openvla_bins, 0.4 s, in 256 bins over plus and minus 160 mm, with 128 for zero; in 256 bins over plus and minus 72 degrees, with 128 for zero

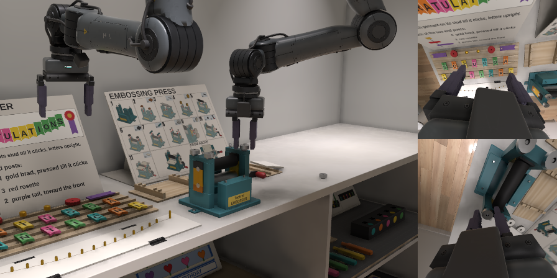R 93 13 1245, -1 98 20, -98 -5 18, 32. L -338 -67 1129, -8 96 27, 88 -6 46, 94. Base. Camera 413, 1 -98 -20

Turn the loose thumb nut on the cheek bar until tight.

128 128 128 129 43 111 86 128 128 128 128 128 128 255 128 128 128
